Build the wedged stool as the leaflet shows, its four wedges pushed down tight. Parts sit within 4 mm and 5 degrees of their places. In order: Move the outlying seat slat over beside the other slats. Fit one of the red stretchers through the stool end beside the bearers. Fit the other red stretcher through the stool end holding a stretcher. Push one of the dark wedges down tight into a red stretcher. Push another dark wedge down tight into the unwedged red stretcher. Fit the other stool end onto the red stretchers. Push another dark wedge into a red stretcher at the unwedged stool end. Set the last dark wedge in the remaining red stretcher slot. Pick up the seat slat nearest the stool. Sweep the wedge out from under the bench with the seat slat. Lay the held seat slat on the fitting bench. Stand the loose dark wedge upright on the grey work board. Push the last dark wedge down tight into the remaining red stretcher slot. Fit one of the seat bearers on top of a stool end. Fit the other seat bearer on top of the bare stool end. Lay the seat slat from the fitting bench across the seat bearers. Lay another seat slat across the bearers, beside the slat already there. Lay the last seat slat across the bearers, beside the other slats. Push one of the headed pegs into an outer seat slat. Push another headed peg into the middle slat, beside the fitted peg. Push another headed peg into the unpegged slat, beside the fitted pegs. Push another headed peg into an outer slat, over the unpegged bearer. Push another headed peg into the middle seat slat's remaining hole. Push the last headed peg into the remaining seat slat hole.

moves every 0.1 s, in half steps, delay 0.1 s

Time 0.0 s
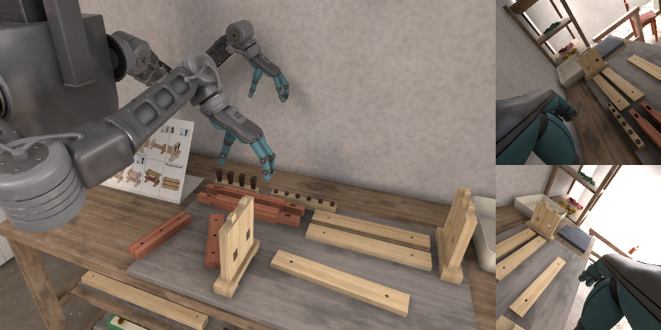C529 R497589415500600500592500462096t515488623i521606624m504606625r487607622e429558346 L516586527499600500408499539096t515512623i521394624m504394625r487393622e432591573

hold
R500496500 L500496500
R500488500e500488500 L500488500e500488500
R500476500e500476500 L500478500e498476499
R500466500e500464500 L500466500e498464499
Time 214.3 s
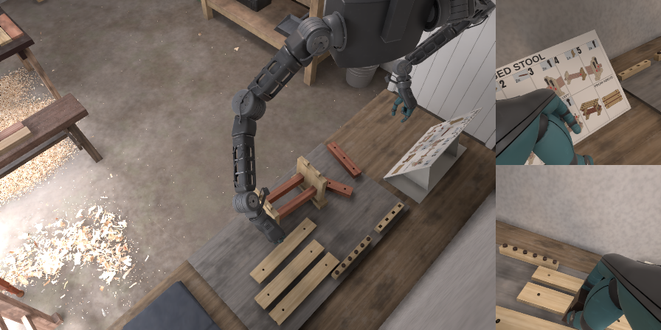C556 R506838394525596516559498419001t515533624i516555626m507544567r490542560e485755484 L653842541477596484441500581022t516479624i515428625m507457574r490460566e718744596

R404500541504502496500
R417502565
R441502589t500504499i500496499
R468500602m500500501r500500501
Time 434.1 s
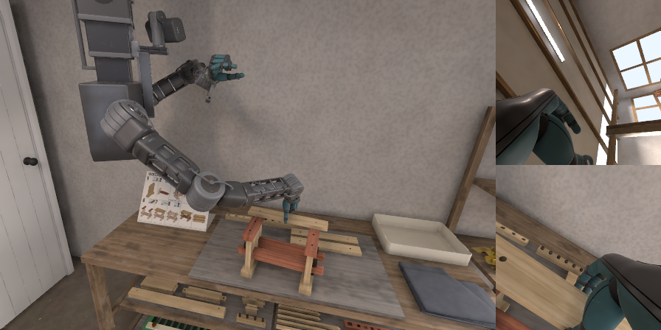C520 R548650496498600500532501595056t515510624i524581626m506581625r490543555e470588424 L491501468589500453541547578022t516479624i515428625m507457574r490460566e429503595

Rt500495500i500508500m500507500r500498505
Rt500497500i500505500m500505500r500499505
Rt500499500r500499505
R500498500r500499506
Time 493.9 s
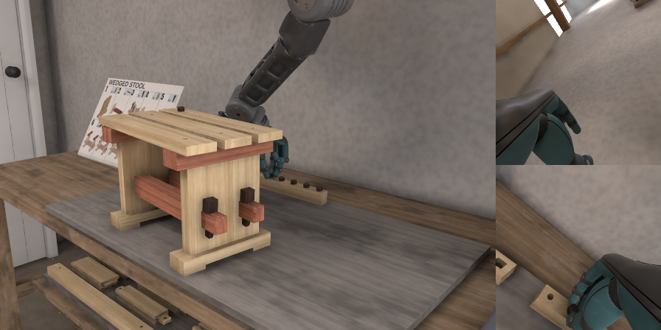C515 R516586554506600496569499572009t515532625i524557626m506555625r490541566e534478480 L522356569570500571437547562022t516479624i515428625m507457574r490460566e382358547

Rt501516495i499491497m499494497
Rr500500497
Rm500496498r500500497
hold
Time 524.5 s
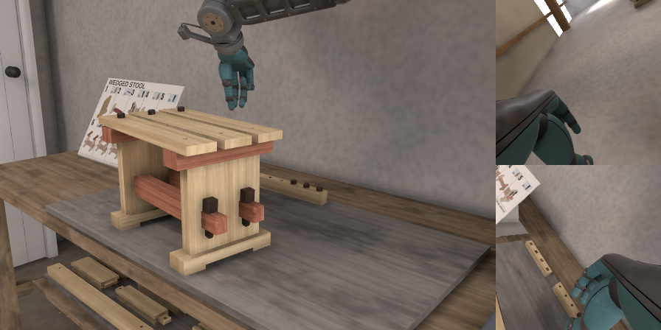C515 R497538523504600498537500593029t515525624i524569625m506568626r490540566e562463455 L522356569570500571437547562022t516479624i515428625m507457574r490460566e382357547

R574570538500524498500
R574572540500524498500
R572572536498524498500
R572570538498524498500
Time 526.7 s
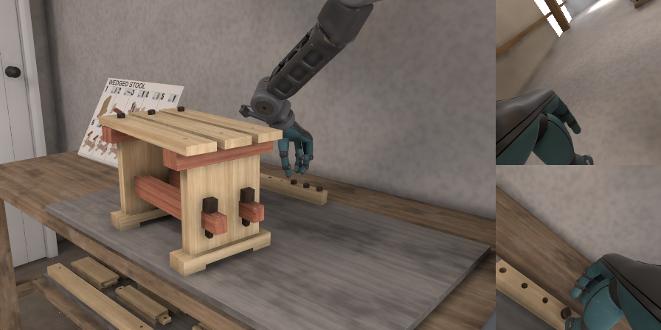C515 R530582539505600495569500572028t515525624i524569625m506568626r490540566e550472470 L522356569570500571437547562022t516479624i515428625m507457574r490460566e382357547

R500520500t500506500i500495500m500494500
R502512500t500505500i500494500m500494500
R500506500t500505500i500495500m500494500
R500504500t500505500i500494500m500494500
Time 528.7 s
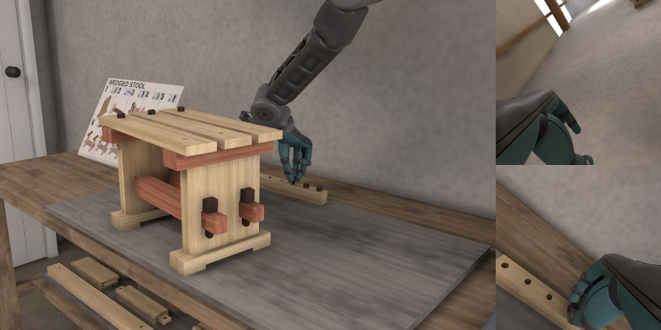C515 R530583539504600495570500572006t515535625i524558626m507555625r490541558e551472470 L522356569570500571437547562022t516479624i515428625m507457574r490460566e382358547

R500480500
R500480498
R502476500m500494498r499501499
R500470500
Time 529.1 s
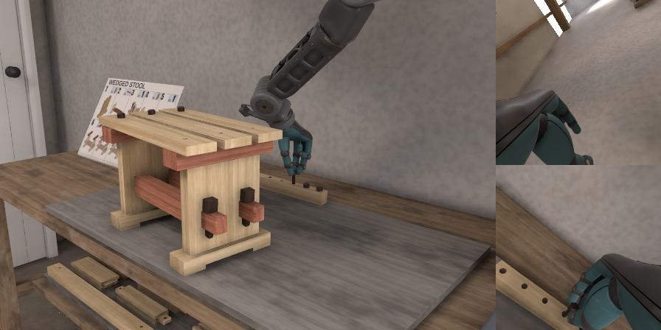C515 R530578539504600495569500572006t515535625i524558626m506555625r490542556e553471468 L522356569570500571437547562022t516479624i515428625m507457574r490460566e382358547

R500468500
R500478500
R500492500
hold
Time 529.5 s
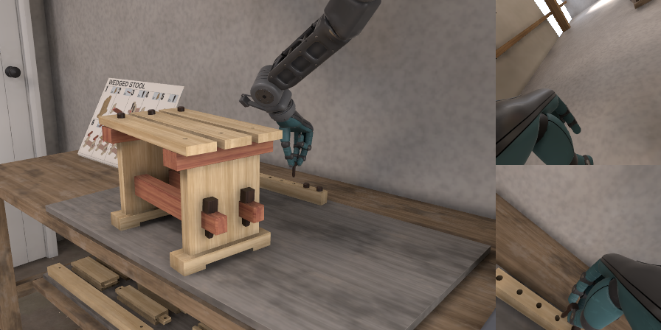C515 R530574539504600495570500572006t515535625i524558626m507555625r489543555e556470466 L522356569570500571437547562022t516479624i515428625m507457574r490460566e382358547

hold
R496480488
R490458472500502500500
R484436456e530474462
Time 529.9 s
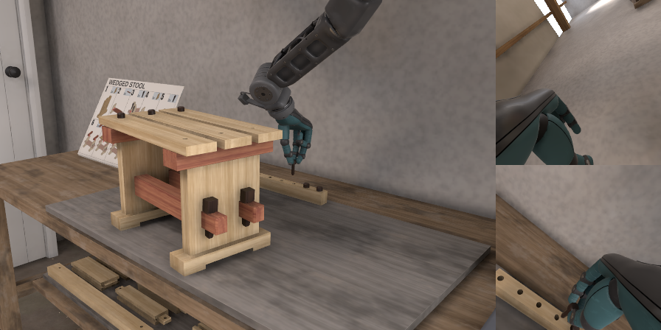C515 R529570537504600495570501572006t515535625i524558626m507555626r489543555e557468464 L522356569570500571437547562022t516479624i515428625m507457574r490460566e382358547

R480422448e534468458
R478412442500502500500e534464454
R476410438500504500500e528464452
R476408438e526462454
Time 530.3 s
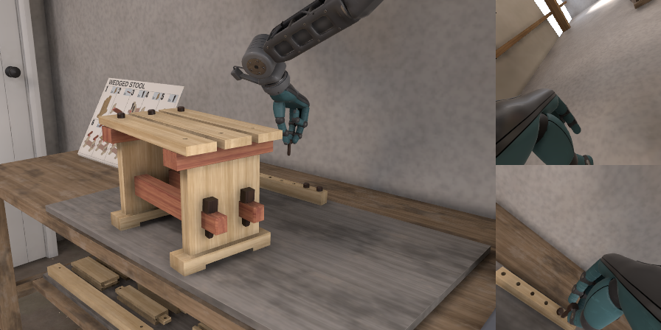C515 R524552525504600495571501570006t515535625i524558626m507555626r489543555e564461454 L522356569570500571437547562022t516479624i515428625m507457574r490460566e382358547

R476408438502502498500e524462458
R476408438502502498500
R474408438500504498500
R470410436
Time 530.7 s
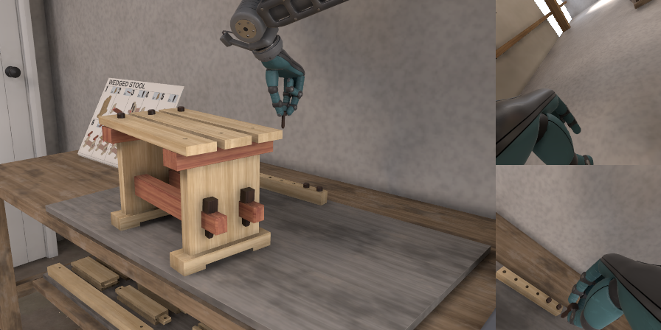C515 R520532512505600496572499569006t515535625i524558626m507555626r489543555e568453445 L522356569570500571437547562022t516479624i515428625m507457574r490460566e382358547

R468416434500502500500
R467436420500504500500e502470462
R467458406500504498500e496470460
R465480394502504498500e490470456
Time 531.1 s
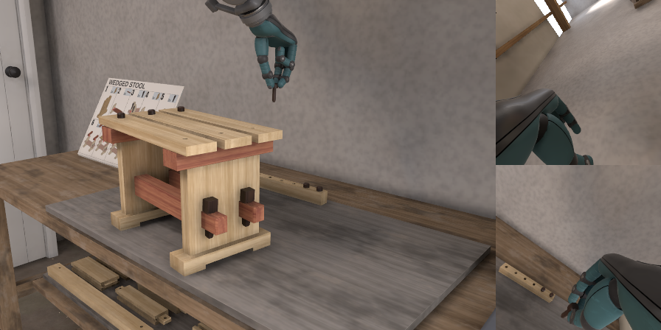C515 R512518493505600496574499567006t515535625i524558626m507555626r489543555e569447437 L522356569570500571437547562022t516479624i515428625m507457574r490460566e382358547

R465494390502504498500e482474456
R463500392500506498500e478480458
R463502400
R469506416500504500500
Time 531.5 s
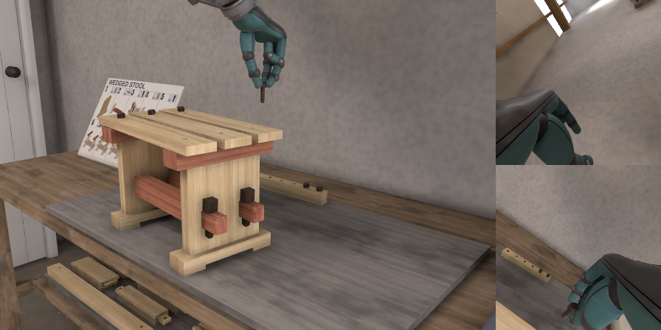C515 R506518474506600496576498564006t515535625i524558626m507555626r489543555e564442428 L522356569570500571437547562022t516479624i515428625m507457574r490460566e382358547

R478510436
R486522464500502500500
R494530484
R498524496
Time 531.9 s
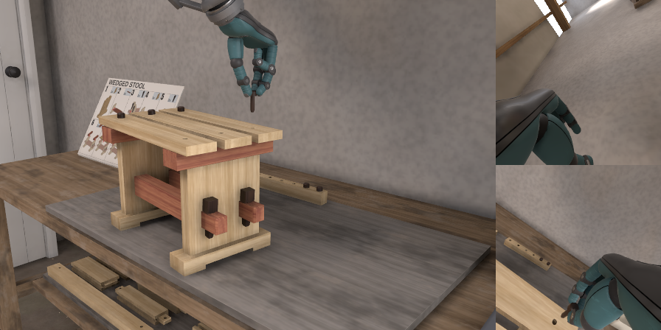C515 R502522465506600497577497563006t515535625i524558626m507555625r489543555e561441425 L522356569570500571437547562022t516479624i515428625m507457574r490460566e382357547

hold
hold
hold
R502506502
R502512502502500502500
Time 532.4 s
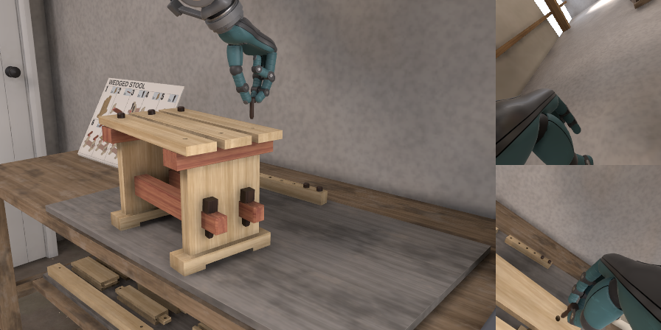C515 R502523465506600496577497563006t515535625i524558626m507555625r489543555e560442425 L522356569570500571437547562022t516479624i515428625m507457574r490460566e382357547

R502514502
R502514500
hold
hold
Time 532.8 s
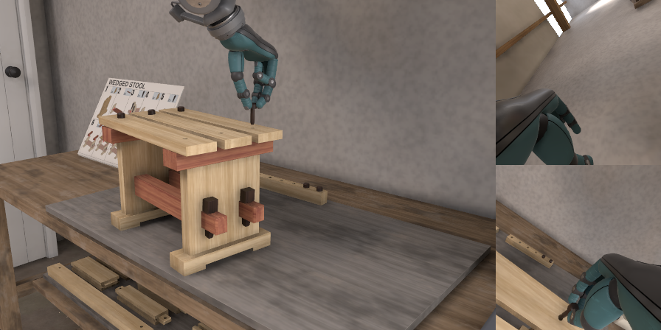C515 R503526465505600497577497563006t515535625i524558626m507555625r489543555e560442426 L522356569570500571437547562022t516479624i515428625m507457574r490460566e382357547

R500502500
R500506500
R500506500
R500506500
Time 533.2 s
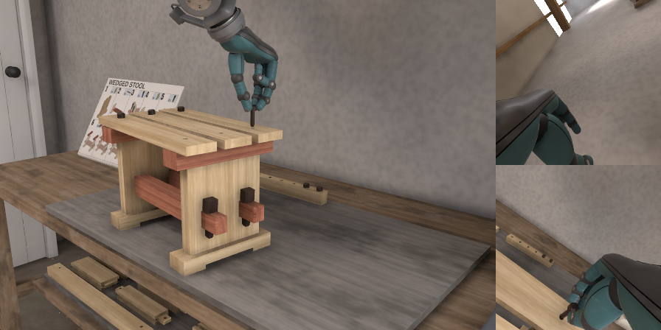C515 R503527465505600497577497563006t515535625i524558626m507555625r489543555e560443426 L522356569570500571437547562022t516479624i515428625m507457574r490460566e382357547

R500506500
R500506500
R500506500
R500506500
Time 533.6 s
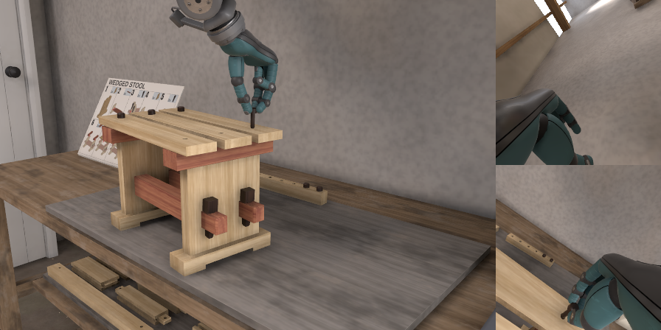C515 R503528465505600497577497563006t515535625i524558626m507555625r489543555e560443426 L522356569570500571437547562022t516479624i515428625m507457574r490460566e382357547

hold
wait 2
Rt500507498i499495499m500497499
Rt501500500i500499500m500499500
Rt500498500i500502500m500502500
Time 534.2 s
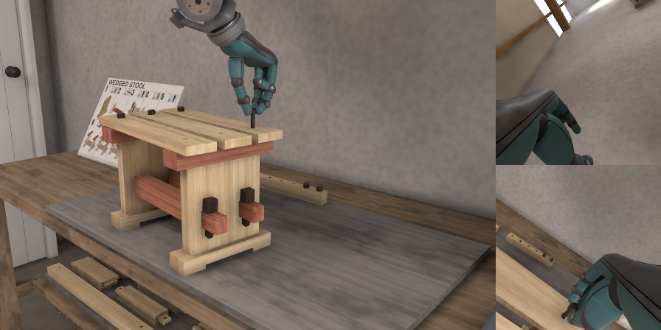C515 R503528465505600497577497563007t515534625i525558626m507555626r489543555e560443426 L522356569570500571437547562022t516479624i515428625m507457574r490460566e382357547

Rt500496500i500504500m500505500
Rt500493499i500509499m500512499r500499503
Rt500493499i499508499m500511499r501498506
Rt500497500i499504500m500506500r501498508
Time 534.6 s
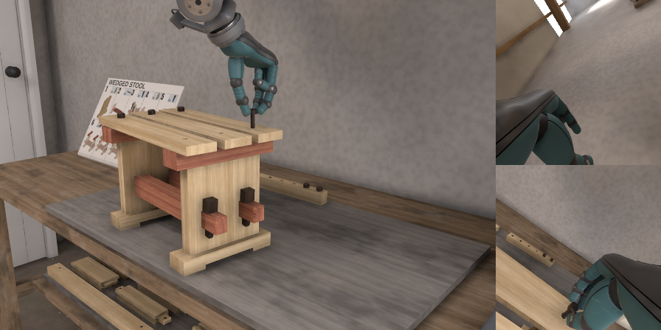C515 R503529465505600497577497563019t515529624i525564625m507563625r489542557e560443426 L522356569570500571437547562022t516479624i515428625m507457574r490460566e382357547

hold
R500496500r500499504
R500488500t500501500r500500503
R498482500t500506500i500494500m500495500
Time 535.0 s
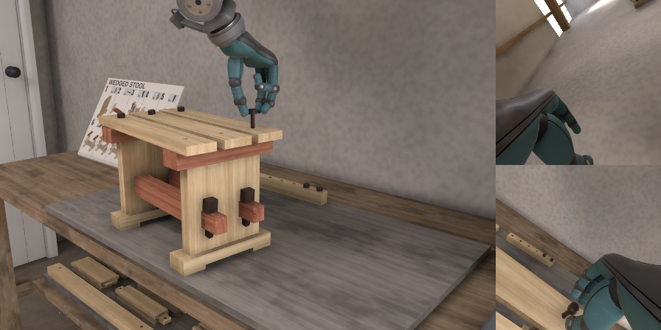C515 R503528465505600497577497563024t515527625i524566626m507566625r490540564e560443426 L522356569570500571437547562022t516479624i515428625m507457574r490460566e382357547

R498482502
R498486502t500505500i500494500m500495500
R500490502t500505500i500494500m500495500
R500494500t500505500i500494500m500495500
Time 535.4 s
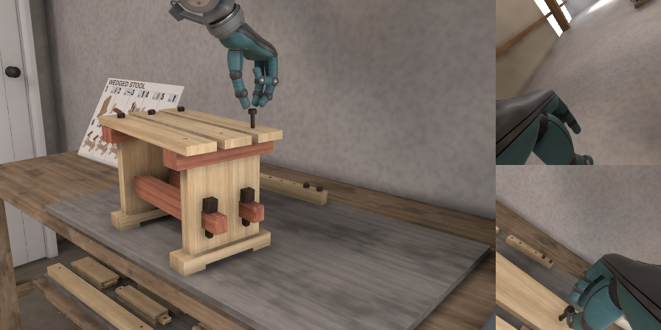C515 R502525465505600497577498563013t515533625i524560626m507561625r490541566e560442425 L522356569570500571437547562022t516479624i515428625m507457574r490460566e382357547

Rt500505500i500493500m500495500
Rt500505500i500493500m500494500
Rt500505500m500494500
Rt500505500
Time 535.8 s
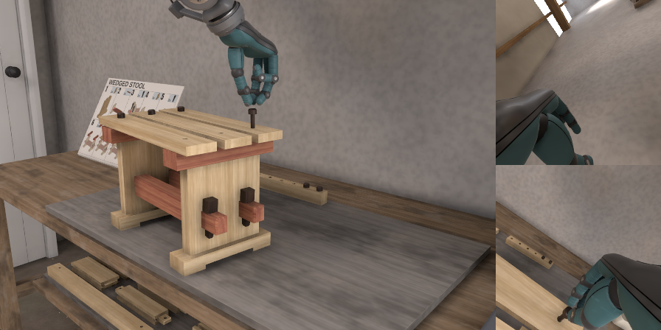C515 R502524465505600497577497563000t515538625i524552626m507554626r490541566e561442425 L522356569570500571437547562022t516479624i515428625m507457574r490460566e382357547

Rt500504499i499497499m499498499
Rt500508497i499496498m499496498r500500498
Rt501512495i498494497m499495497r500500497
R498502500t501505498i499498499m500497499
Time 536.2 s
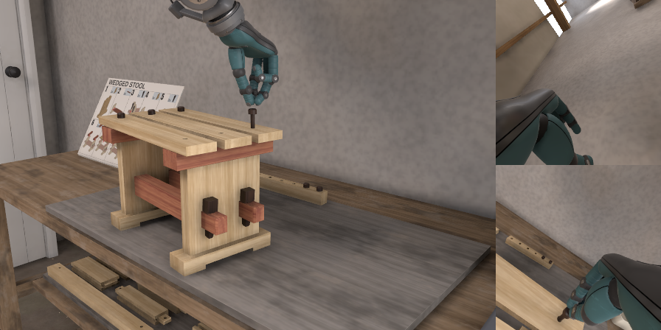C515 R502524465505600497577497563000t515543624i524550625m506551625r490541564e561442425 L522356569570500571437547562022t516479624i515428625m507457574r490460566e382357547

R498506502t501503499m500499499r500500497
R498510502r500500497
R500510502
R500510500m500498500r500501499
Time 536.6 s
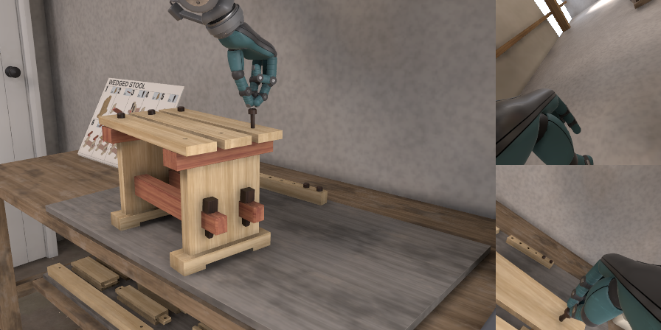C515 R502526465505600497577498563000t515542624i523551625m506551625r490541561e560443425 L522356569570500571437547562022t516479624i515428625m507457574r490460566e382357547

R500512500
R500514500t501507497i499496498m500497499
R500514500t501510497i499492498m500497499r500500499
R500514500t501511496m500497498r500500498
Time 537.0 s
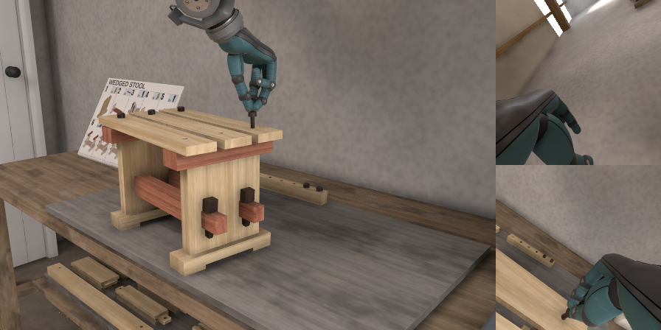C515 R502528465505600497577497563000t515542624i523550625m506549624r490542560e559443426 L522356569570500571437547562022t516479624i515428625m507457574r490460566e382357547

R500516500t501512496m499496498
R500516500t501513495i497493497r500501498
R500516500t502514495i497493497m499495498r500501498
R502514500
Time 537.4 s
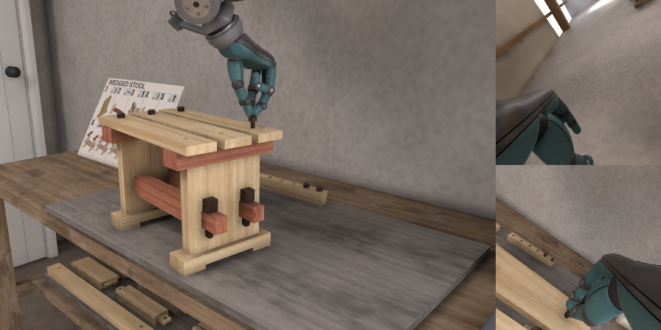C515 R502530465505600497577497563000t514543624i524548625m505549624r490542558e558444426 L522356569570500571437547562022t516479624i515428625m507457574r490460566e382357547

Rr500501498
hold
hold
R500508498e502506506
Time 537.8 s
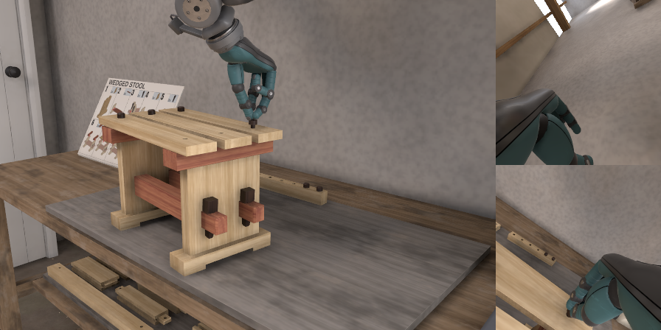C515 R502531465505600497577498563000t514543624i524548625m505549624r490543556e558444426 L522356569570500571437547562022t516479624i515428625m507457574r490460566e382357547

R500512498
R502514500
R502512502
hold
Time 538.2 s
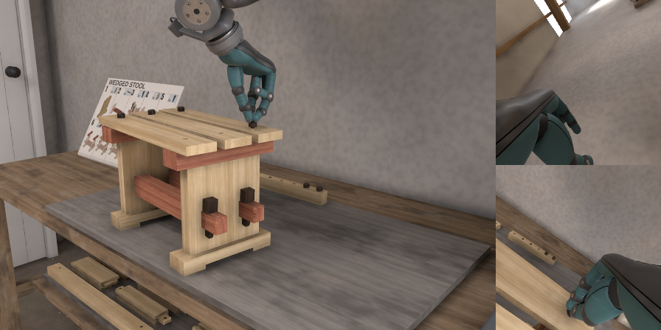C515 R502532465505600497577498563000t514543624i524548625m505549624r490543556e558445427 L522356569570500571437547562022t516479624i515428625m507457574r490460566e382357547

R500506500
hold
hold
R502508500
R502512500
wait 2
R500486500
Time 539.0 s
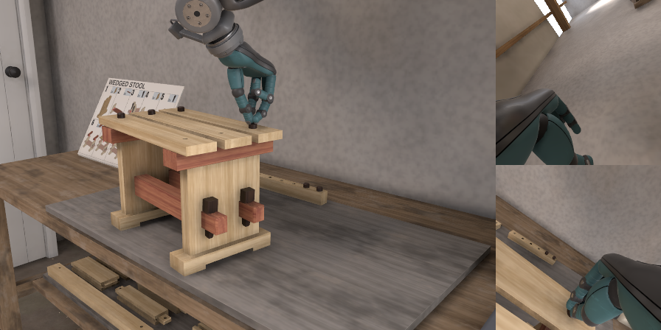C515 R502533465505600497577498563000t514543624i524548625m505549624r490543556e558445427 L522356569570500571437547562022t516479624i515428625m507457574r490460566e382357547

R502462506t502513495m500496498
R516452532t501505497i499500499m500501499r500499502
R532462564500498500500t501492500i500511501m501512501r500499505
R547478588500496500500t500483501i500519501m501518501r500497507
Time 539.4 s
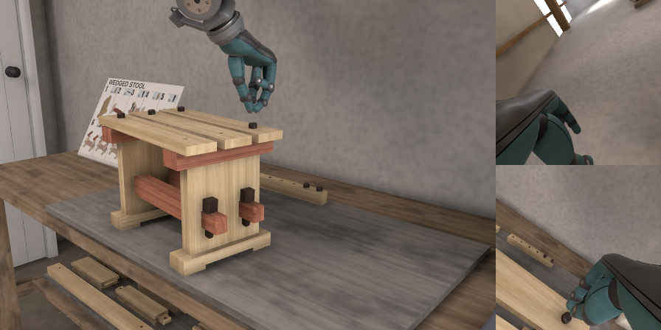C515 R504526470505600497577498563000t515543623i524549625m505551624r490543557e562443428 L522356569570500571437547562022t516479624i515428625m507457574r490460566e382358547

R553494598498494500500t500482501i499514500m501517501r500498508e544508548
R555510602498494500500i499512500
R553522600500494500500t500495500
R551536594500494500500
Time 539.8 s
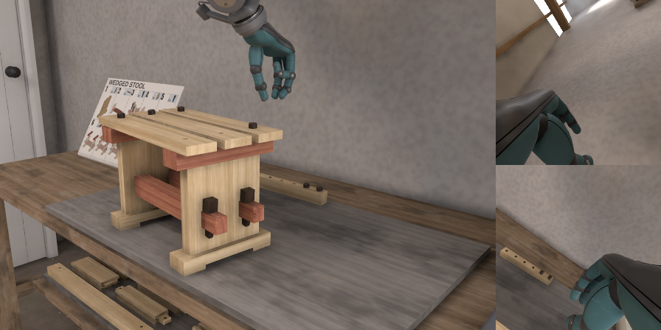C515 R515526490505600496575499566027t515526624i523567625m506569625r490540565e570445438 L522356569570500571437547562022t516479624i515428625m507457574r490460566e382357547

R551550588
R545566582498496500500e508528546
R540576574e500532546
R538582570500496500500e492534542
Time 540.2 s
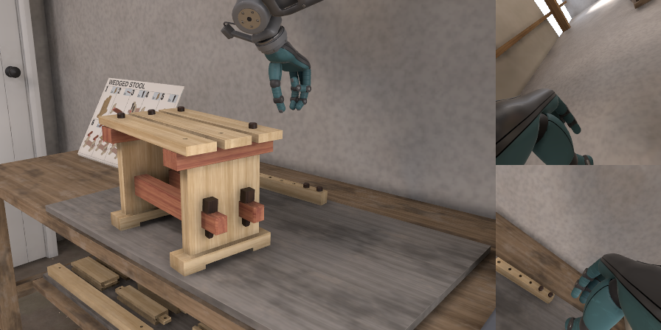C515 R524537508505600496572499569029t515525624i523569626m506569625r490540566e572451447 L522356569570500571437547562022t516479624i515428625m507457574r490460566e382357547

R536586564e486534538
R534588562500496500500
R534586564
R532582558500498502500
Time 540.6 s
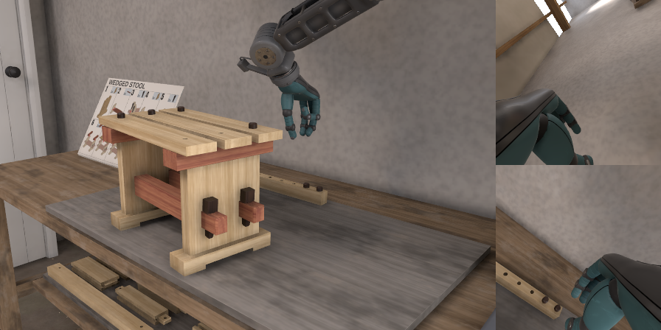C515 R532555521506600496570499571029t515525624i523569626m506569625r490540566e568459455 L522356569570500571437547562022t516479624i515428625m507457574r490460566e382357547

R528572552500498502500
R522556540498496500500
R516538528
R508520514
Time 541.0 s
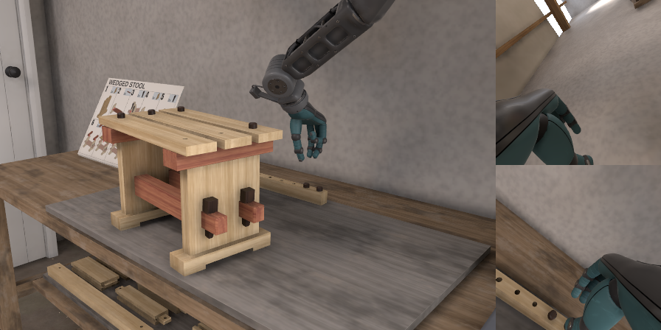C515 R537570532505600495569500573029t515525624i523569626m506569625r490540566e564464462 L522356569570500571437547562022t516479624i515428625m507457574r490460566e382357547

hold
R500500500
hold
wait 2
R498520498
